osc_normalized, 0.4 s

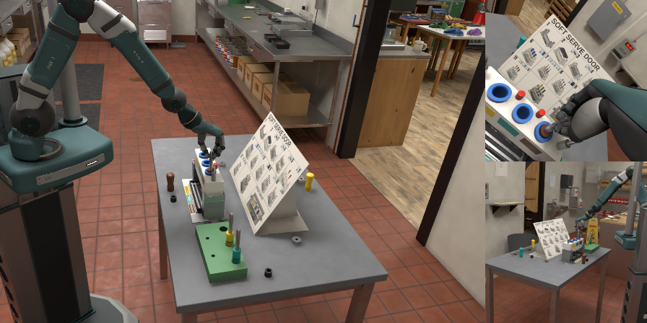R 327 437 1067, 3 3 -100, 53 84 5, 3, tips 15 37 124, 21 55 125, 4 54 125. Base. Camera 1157 -431 1714, -55 68 -49, 75 65 7

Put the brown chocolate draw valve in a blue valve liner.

[-0.003, -0.004, -0.051, 0.000, 0.000, 0.000, 1.00, 0.000, 0.000, 0.000, 0.000, 0.000, 0.000, 0.000, 0.000, 0.000, 0.000, 0.000, 0.000]
